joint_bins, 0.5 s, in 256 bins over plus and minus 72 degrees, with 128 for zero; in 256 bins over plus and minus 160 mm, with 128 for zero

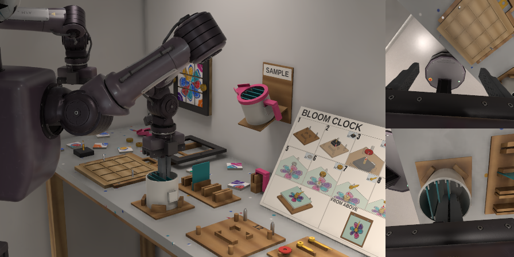R joints -15 125 7 132 -59 18 95, 353 -326 85, 0 -1 -100, 75 -66 0, 1. L joints 130 0 -116 74 -78 45 159, 512 -14 233, 0 0 -100, 0 -100 0, 110. Torso joints 686. Base. Camera -1056 -718 652, 94 21 -28, 21 -98 0

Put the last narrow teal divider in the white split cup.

137 129 129 129 123 136 127 38 128 128 128 129 128 128 128 255 128 128 128 128
